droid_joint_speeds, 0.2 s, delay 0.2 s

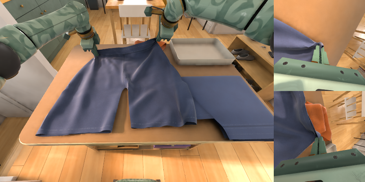R joints 119 19 -99 65 -119 72 -59, 767 -108 108, 54 11 -83, 84 -3 54, 2. L joints 107 22 -87 49 107 -91 -35, 761 225 28, 28 0 -96, 96 0 28, 3. Torso joints 156. Base. Head 0 53. Camera 230 0 378, 61 0 -80, 0 -100 0

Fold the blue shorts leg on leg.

[0.00, 0.00, 0.00, 0.00, 0.00, 0.00, 0.00, 0.97, -0.01, -0.03, 0.01, -0.06, -0.04, 0.04, -0.04, 0.83, 0.000, 0.000, 0.000, 0.00, 0.00, 0.00]
